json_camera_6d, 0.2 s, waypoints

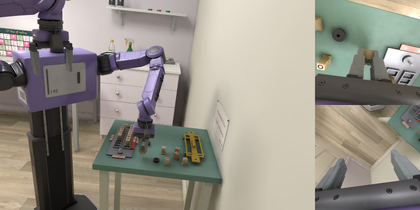R -340 -117 770, -10 92 38, 70 -21 68, 94. L -69 205 1110, -9 92 37, -100 -9 -2, 18. Base. Camera 666, 10 -92 -38
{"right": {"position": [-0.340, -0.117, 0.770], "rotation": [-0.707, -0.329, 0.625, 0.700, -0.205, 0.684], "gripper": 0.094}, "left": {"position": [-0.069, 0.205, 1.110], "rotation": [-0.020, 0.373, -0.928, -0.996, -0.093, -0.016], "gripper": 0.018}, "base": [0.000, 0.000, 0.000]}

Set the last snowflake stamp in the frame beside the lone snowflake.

{"right": {"position": [-0.341, -0.117, 0.771], "rotation": [-0.707, -0.329, 0.626, 0.700, -0.205, 0.684], "gripper": 0.094}, "left": {"position": [-0.146, 0.149, 1.148], "rotation": [-0.051, 0.368, -0.928, -0.994, -0.108, 0.012], "gripper": 0.000}, "base": [0.000, 0.000, 0.000]}
